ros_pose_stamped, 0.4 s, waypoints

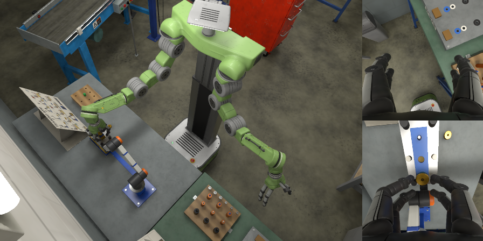R 652 -227 189, 0 0 -100, -100 5 0, 33, tips 18 -25 147, 18 24 147, -18 24 147, -18 -24 147. L 269 719 261, 17 47 -87, 91 -42 -5, 126, tips 18 74 147, 18 -74 147, -18 -74 147, -18 74 147. Base. Camera 845 541 1505, -39 -32 -86, -68 73 4
right_pose: {position: {x: 0.6523, y: -0.2266, z: 0.1890}, orientation: {x: -0.689, y: 0.725, z: 0.000, w: 0.001}}
right_gripper: {position: 0.0330}
right_thumb: {thumb_x: 0.0183, thumb_y: -0.0245, thumb_z: 0.1468}
right_index: {index_x: 0.0184, index_y: 0.0244, index_z: 0.1467}
right_middle: {middle_x: -0.0184, middle_y: 0.0243, middle_z: 0.1467}
right_ring: {ring_x: -0.0184, ring_y: -0.0241, ring_z: 0.1467}
left_pose: {position: {x: 0.2692, y: 0.7194, z: 0.2605}, orientation: {x: -0.817, y: -0.516, z: -0.203, w: 0.160}}
left_gripper: {position: 0.1261}
left_thumb: {thumb_x: 0.0184, thumb_y: 0.0740, thumb_z: 0.1466}
left_index: {index_x: 0.0184, index_y: -0.0740, index_z: 0.1466}
left_middle: {middle_x: -0.0184, middle_y: -0.0740, middle_z: 0.1466}
left_ring: {ring_x: -0.0184, ring_y: 0.0740, ring_z: 0.1466}
base: {forward: 0.0000, left: 0.0000, turn_left: 0.000}

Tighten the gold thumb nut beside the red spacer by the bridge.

right_pose: {position: {x: 0.6378, y: -0.2326, z: 0.1888}, orientation: {x: -0.945, y: 0.328, z: 0.000, w: 0.001}}
right_gripper: {position: 0.0325}
right_thumb: {thumb_x: 0.0183, thumb_y: -0.0240, thumb_z: 0.1467}
right_index: {index_x: 0.0184, index_y: 0.0243, index_z: 0.1467}
right_middle: {middle_x: -0.0184, middle_y: 0.0244, middle_z: 0.1468}
right_ring: {ring_x: -0.0184, ring_y: -0.0238, ring_z: 0.1469}
left_pose: {position: {x: 0.2691, y: 0.7192, z: 0.2607}, orientation: {x: -0.817, y: -0.516, z: -0.203, w: 0.160}}
left_index: {index_x: 0.0184, index_y: -0.0741, index_z: 0.1465}
left_middle: {middle_x: -0.0184, middle_y: -0.0741, middle_z: 0.1465}
base: {forward: 0.0000, left: 0.0001, turn_left: 0.000}
